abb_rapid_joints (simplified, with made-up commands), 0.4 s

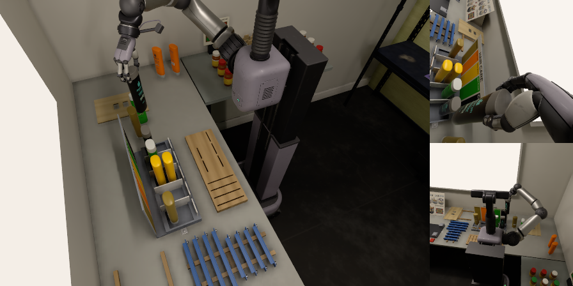R joints 138 48 72 98 -58 -67 1, 476 -77 400, 0 0 -100, 68 73 0, 45, tips 11 10 104, 20 67 106, 5 69 105, -8 36 47. Torso joints 811. Base. Camera 495 666 955, -24 -55 -80, -93 37 1
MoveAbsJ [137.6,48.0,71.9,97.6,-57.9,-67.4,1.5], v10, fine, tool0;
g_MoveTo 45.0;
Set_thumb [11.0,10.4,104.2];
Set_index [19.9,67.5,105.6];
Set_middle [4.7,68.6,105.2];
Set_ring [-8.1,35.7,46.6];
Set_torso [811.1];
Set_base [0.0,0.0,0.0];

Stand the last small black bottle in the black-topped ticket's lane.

MoveAbsJ [127.5,44.4,80.9,91.2,-42.2,-75.4,-33.9], v150, fine, tool0;
g_MoveTo 30.1;
Set_thumb [14.0,39.4,97.2];
Set_index [18.2,52.8,103.4];
Set_middle [5.7,52.6,101.2];
Set_ring [-8.1,35.8,46.5];
